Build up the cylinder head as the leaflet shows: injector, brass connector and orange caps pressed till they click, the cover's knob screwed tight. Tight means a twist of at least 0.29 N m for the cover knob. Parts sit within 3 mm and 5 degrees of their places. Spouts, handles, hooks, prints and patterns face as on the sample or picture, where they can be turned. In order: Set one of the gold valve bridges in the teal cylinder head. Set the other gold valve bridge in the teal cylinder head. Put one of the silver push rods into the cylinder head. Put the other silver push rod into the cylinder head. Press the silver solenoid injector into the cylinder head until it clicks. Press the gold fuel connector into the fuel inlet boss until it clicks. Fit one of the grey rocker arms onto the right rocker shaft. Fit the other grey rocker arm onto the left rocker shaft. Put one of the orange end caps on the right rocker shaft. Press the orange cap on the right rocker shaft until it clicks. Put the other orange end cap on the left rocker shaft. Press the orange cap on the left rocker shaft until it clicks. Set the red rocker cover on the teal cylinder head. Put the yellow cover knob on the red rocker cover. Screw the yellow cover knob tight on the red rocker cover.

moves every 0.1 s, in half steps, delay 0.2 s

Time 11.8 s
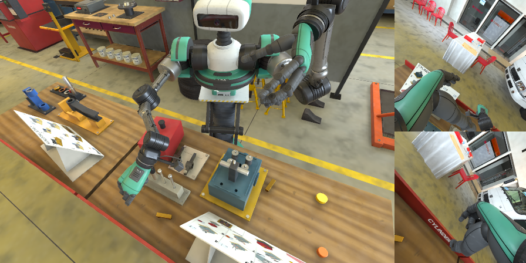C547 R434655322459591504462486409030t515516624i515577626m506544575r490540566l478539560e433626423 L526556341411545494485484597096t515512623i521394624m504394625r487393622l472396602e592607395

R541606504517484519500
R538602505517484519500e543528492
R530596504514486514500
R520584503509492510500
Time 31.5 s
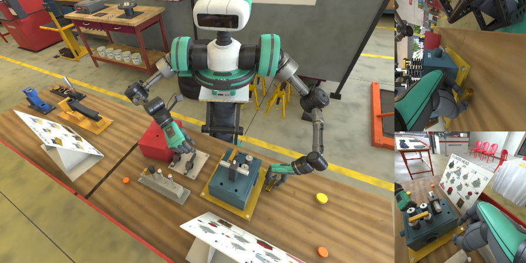C547 R483651372553584509518500402011t515528624i515566626m507544574r490540566l478539559e407642457 L565706354463583459574500432004t515467624i516440625m507456569r490460560l479460555e626655432

L490428505500498500500
L483414507500496500500m500500497r500499498l500499498
L476402508500494500500
L466400513500492500500
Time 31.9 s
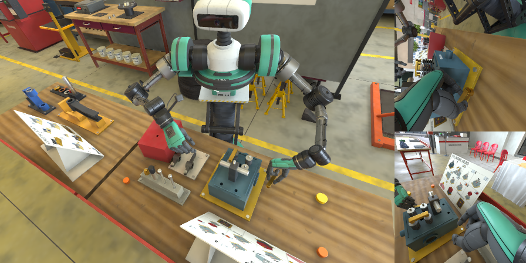C547 R483651372553584509518500402011t515528624i515566626m507544574r490540566l478539559e407642457 L564695355463583459574500433004t515467624i516440625m507456565r490460558l479460552e629651432

L454404517499490502500m500499498r499498499l500499499
L441410522499486502500
L429420526502484501500e499484485
L425432526502484501500
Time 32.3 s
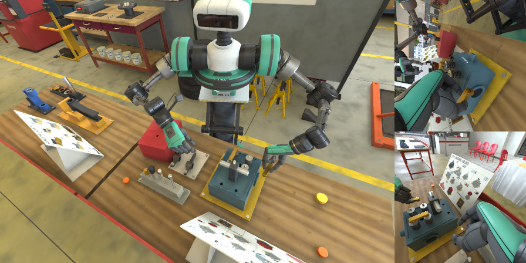C547 R483651372553584509518500402011t515528624i515566626m507544574r490540566l478539559e407642457 L554672359467583456580500439005t515467624i516440625m507455563r490458556l478458551e632646430

L425442526500484500500
L441466522499488502500
L466498513499492502500
L485516505
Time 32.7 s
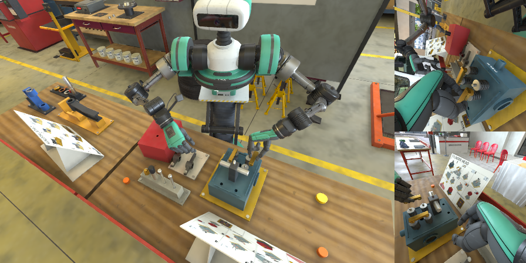C547 R483651372553584509518500402011t515528624i515566626m507544574r490540566l478539559e407642457 L539660364472584453586500449005t515467624i516440625m507455562r490458556l478458551e629645426

L497510503
hold
hold
hold
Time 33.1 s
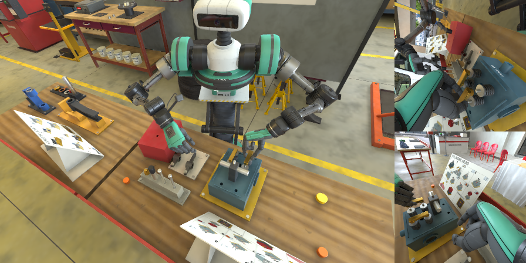C547 R483651372553584509518500402011t515528624i515566626m507544574r490540566l478539559e407642457 L538662365472584453587500450005t515467624i516440625m507455562r490458556l478458551e629646426

L498510499501500503500
L497520501501500504500
L497522501
L500514500
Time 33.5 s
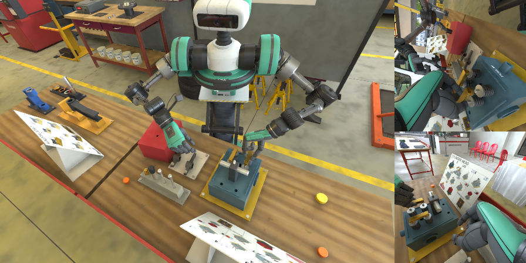C547 R483651372553584509518500402011t515528624i515566626m507544574r490540566l478539559e407642457 L537665365471583453586502450005t515467624i516440625m507455562r490458556l478458551e629647427

L500512500
L500510500
hold
hold
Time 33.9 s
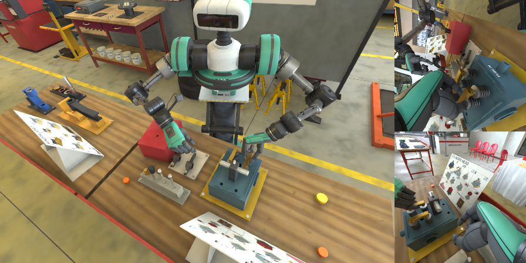C547 R483651372553584509518500402011t515528624i515566626m507544574r490540566l478539559e407642457 L537668365471583453586502450005t515467624i516440625m507455562r490458556l478458551e629648428

hold
Lt500493498i501506498
Lt501500500i500501500
Lt500501500i500499500
Lt500502500i500498500
Lt500502500i500498500
Lt500503500i500497500
Lt500502500
Li500498500m500501505r500500503l500502504
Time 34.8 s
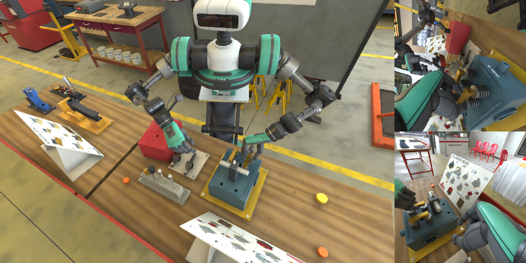C547 R483651372553584509518500402011t515528624i515566626m507544574r490540566l478539559e407642457 L537668365471583453586502450009t515470624i516438625m507455562r490458556l478458551e629648428

Li500498500m500501506r500501504l500501503
Lr500502507l501502506
Lt500501500m500502505r500500504l501500504
Lm499502504r500500504l500500503
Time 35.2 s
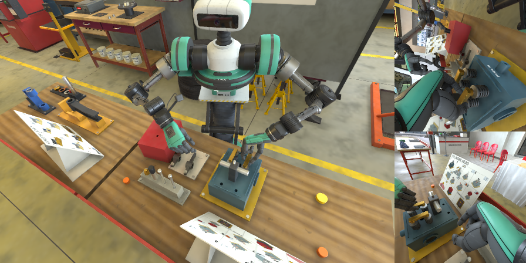C547 R483651372553584509518500402011t515528624i515566626m507544574r490540566l478539559e407642457 L537668365471583453586502450011t515471624i516435625m507456567r490458559l478460554e629648428

Lm499501504r500500502l500500502
Lr500500502l500500502
Lm500499502r500500502
R491498497501498498500t500495500i500505499 L501490503i499500500m500499502r500500502l501500501
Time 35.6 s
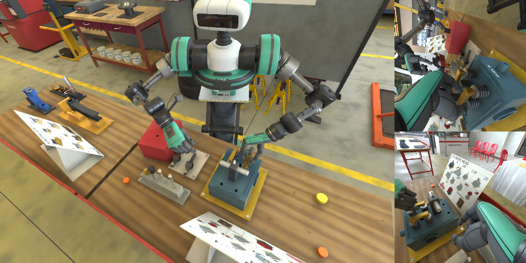C547 R483651372553584509518500402011t515528624i515566626m507544574r490540566l478539559e407642457 L537668365471583453586502450012t515472624i516434625m506458572r490459564l478460558e629648428

R476500489t500489500i500510499 L502476505r500501501
R452500481501498498500t500488500i500512500 L507462505504498501500r500501501
R429502473499496496500 L512454502511494500500l500501501
R412502467500494494500 L517458495518490498500
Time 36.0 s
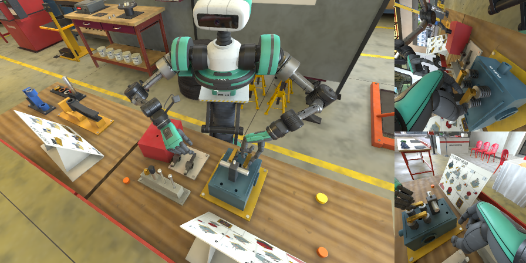C547 R478651370554584510519500402024t515520624i515574625m507544574r490540566l478539559e407641458 L538664365471583453587503450012t515472624i515434626m506457574r490459566l479460559e629646427

R403502462502494494500i500501500 L521470488524484498500
R401502461502494494500 L525482483529482497500
R401502461499494496500 L528488482531480496500
R409508464499494496500 L526490481531480496500
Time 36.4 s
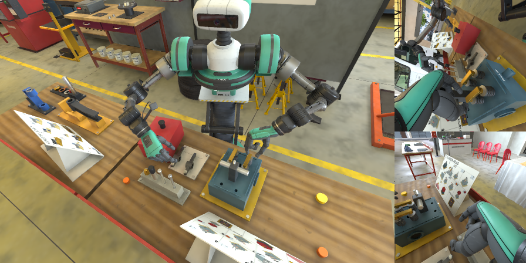C547 R459651362557581514523500403030t515516624i515578626m507544574r490540566l478539559e407640457 L543657364476591465591509460012t515472624i515434626m506457574r490460566l478461560e628643424

R422520468501496496500 L525492483531480496500
R449532478501498496500 L526492481529482497500
R480534491 L526492481529482497500
R502526501 L528492482531480496500
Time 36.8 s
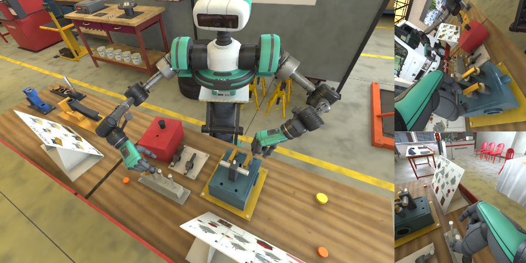C547 R443655355560579516527499404030t515516624i515578626m507544574r490540566l478539559e410640452 L548656361482597484596514476012t515472624i515434626m506457574r490460566l478461560e626642421

R505512504499500502500 L528492482531480496500
L528492482529480497500
R500500500 L526494481529480497500
L526494481529480495500
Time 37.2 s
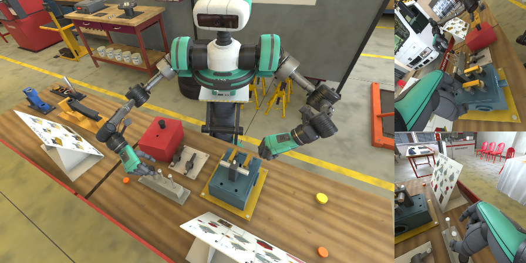C547 R443658355559579516527499404030t515516624i515578626m507544574r490540566l478539559e410641452 L554654357485599504599515494012t515472624i515434626m506457574r490460566l478461560e624640417

L528494482529482495500
L528494482529482495500
L528494482531480496500
L528494482531480496500
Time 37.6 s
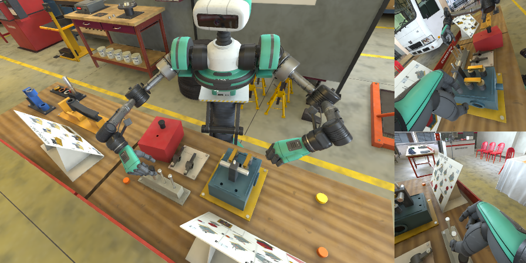C547 R443659355559579516527499404030t515516624i515578626m507544574r490540566l478539559e410641452 L560653354486596523599512510012t515472624i515434626m506457574r490460566l478461560e622638414

L528494482529480497500
L526496481527482497500
L525496483525484496500
L519496488520486497500
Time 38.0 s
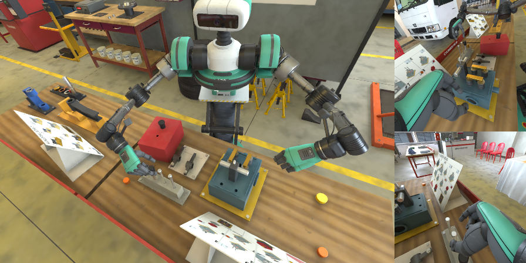C547 R443659355559579516527499404030t515516624i515578626m507544574r490540566l478539559e410641452 L566652351483589542596505527012t515472624i515434626m506457574r490460566l478461560e619635411

L513496492515490499500
L510498495509494499500
hold
hold
